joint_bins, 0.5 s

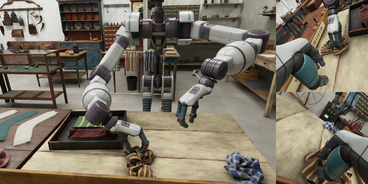R joints 64 22 -44 57 93 -73 -77, 800 -84 844, 0 22 -97, 3 97 22, 30, tips 21 33 153, 30 83 155, 6 83 154. L joints 95 47 -93 93 85 -43 -4, 763 142 984, 1 0 -100, -65 76 0, 30, tips 21 -33 153, 30 -83 154, 6 -83 155. Torso joints 533. Base. Camera 1499 11 1402, -93 -11 -36, -11 99 -2

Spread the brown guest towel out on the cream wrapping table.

129 128 124 131 121 129 134 64 128 129 128 128 127 128 128 128 128 128 128 128 128 128 128 128 65 128 128 128 128 128 128 128 128 128 128 128 128 128
